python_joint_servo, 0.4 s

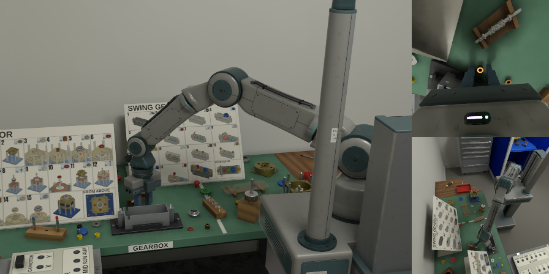R joints -52 68 4 67 -5 46 23, 434 522 18, 0 -1 -100, 56 -83 1, 28. Torso joints 598. Base. Camera -1067 590 846, 92 -16 -36, -17 -99 2
arm.servo_j([-0.916, 1.180, 0.064, 1.163, -0.086, 0.808, 0.408])
arm.gripper.move(0.028)
torso.move(0.598)
base.move(0.000, 0.000, 0.000)

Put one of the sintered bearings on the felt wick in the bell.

arm.servo_j([-0.916, 1.183, 0.064, 1.159, -0.086, 0.810, 0.409])
arm.gripper.move(0.008)
